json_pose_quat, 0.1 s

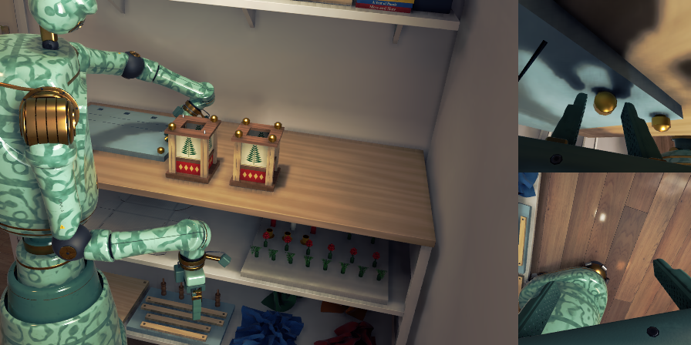R 371 -297 681, 0 0 -100, 0 -100 0, 110. L 420 450 825, -65 -2 -76, 2 -100 1, 42. Base. Camera 180 -1328 1625, 29 84 -47, 95 -29 6
{"right": {"position": [0.371, -0.297, 0.681], "rotation": [0.000, -1.000, 0.000, 0.000], "gripper": 0.110}, "left": {"position": [0.420, 0.450, 0.825], "rotation": [0.009, 0.938, 0.009, -0.347], "gripper": 0.042}, "base": [0.000, 0.000, 0.000]}

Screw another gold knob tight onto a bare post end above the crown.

{"left": {"position": [0.422, 0.451, 0.821], "rotation": [0.004, 0.939, 0.011, -0.344]}}
